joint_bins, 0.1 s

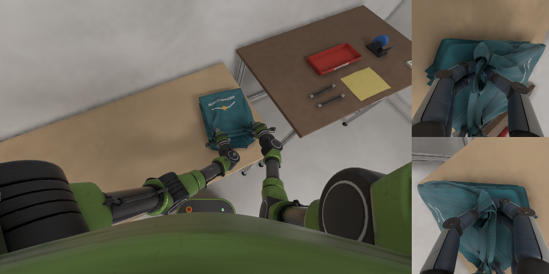R joints 15 -3 69 103 -29 67, 563 -260 83, 55 13 -82, -80 -19 -57, 1, tips 0 3 142, 12 21 146, -12 21 145. L joints -53 15 45 -88 -62 -64, 511 -64 80, 55 13 -82, 80 19 57, 4, tips 0 11 143, 12 -9 145, -12 -10 145. Torso joints 837. Base. Head 0 66. Camera 92 -1 1020, 40 0 -91, 0 -100 0

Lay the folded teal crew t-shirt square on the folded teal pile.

130 127 126 135 124 120 0 128 128 128 128 128 128 128 128 128 126 130 122 124 125 133 0 128 128 128 128 128 128 128 128 128 128 128 128 128 128 128
